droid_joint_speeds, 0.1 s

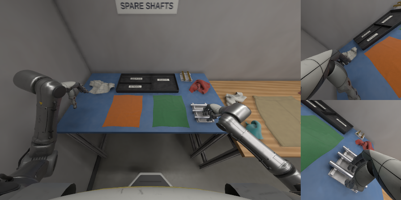R joints -2 53 -16 128 26 -71 41, 508 -387 38, 0 0 -100, 100 -1 0, 31, tips 15 27 134, 25 74 135, 6 75 135, -11 75 131. L joints 16 36 10 131 37 -108 21, 535 410 193, 0 0 -100, -100 0 0, 104, tips 9 10 133, 25 -112 135, 6 -113 135, -11 -113 131. Torso joints 832. Base. Head 0 48. Camera 133 0 629, 67 0 -75, 0 -100 0

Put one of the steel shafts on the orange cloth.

[0.00, -0.03, -0.03, -0.04, -0.03, 0.04, -0.01, 0.70, 0.000, 0.000, 0.000, 0.000, 0.000, 0.000, 0.000, 0.000, 0.000, 0.000, 0.000, 0.000, 0.00, 0.00, 0.00, 0.00, 0.00, 0.00, 0.00, 0.00, 0.000, 0.000, 0.000, 0.000, 0.000, 0.000, 0.000, 0.000, 0.000, 0.000, 0.000, 0.000, 0.000, 0.000, 0.000, 0.00, 0.00, 0.00]
